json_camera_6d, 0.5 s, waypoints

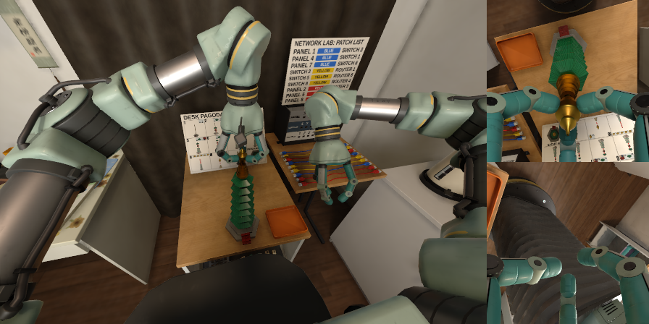R 235 92 429, 13 99 9, 17 7 -98, 22, tips 0 -16 133, 18 10 147, -18 11 146. L -2 -9 418, 0 75 66, -88 31 -36, 20, tips 0 18 132, 16 -9 132, -15 -9 132. Base. Camera 612, 0 -75 -66
{"right": {"position": [0.235, 0.092, 0.429], "rotation": [0.977, -0.144, 0.157, 0.168, 0.068, -0.983], "gripper": 0.022, "thumb": [0.000, -0.016, 0.133], "index": [0.018, 0.010, 0.147], "middle": [-0.018, 0.011, 0.146]}, "left": {"position": [-0.002, -0.009, 0.418], "rotation": [0.476, 0.578, -0.663, -0.879, 0.314, -0.358], "gripper": 0.020, "thumb": [0.000, 0.018, 0.132], "index": [0.016, -0.009, 0.132], "middle": [-0.015, -0.009, 0.132]}, "base": [0.000, 0.000, 0.000]}

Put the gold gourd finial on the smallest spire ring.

{"right": {"position": [0.235, 0.092, 0.429], "rotation": [0.977, -0.148, 0.155, 0.166, 0.066, -0.984], "gripper": 0.022, "thumb": [0.000, -0.016, 0.133], "index": [0.018, 0.009, 0.148], "middle": [-0.018, 0.010, 0.146]}, "left": {"position": [-0.002, -0.005, 0.421], "rotation": [0.476, 0.582, -0.659, -0.879, 0.309, -0.362], "gripper": 0.005, "thumb": [0.000, 0.015, 0.130], "index": [0.009, -0.007, 0.128], "middle": [-0.009, -0.007, 0.128]}, "base": [0.001, 0.000, 0.000]}
